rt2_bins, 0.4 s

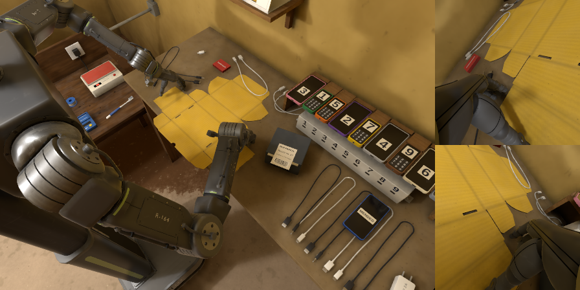R 498 -156 866, -11 -4 -99, 92 37 -12, 61, tips 13 -11 103, 13 89 104, 5 36 63, -8 34 55, -18 33 50. L 473 246 868, -11 4 -99, -94 31 12, 81, tips 13 10 103, 18 -89 104, 3 -91 105, -11 -90 102, -24 -88 86. Base. Camera 167 -533 1668, 29 46 -84, 77 -64 -9

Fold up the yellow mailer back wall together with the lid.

0 101 128 127 128 128 126 63 128 128 128 128 128 128 128 128 128 128 128 128 128 128 128 109 123 128 128 127 126 0 128 128 128 128 128 128 128 128 128 128 128 128 128 128 128 128 128 128
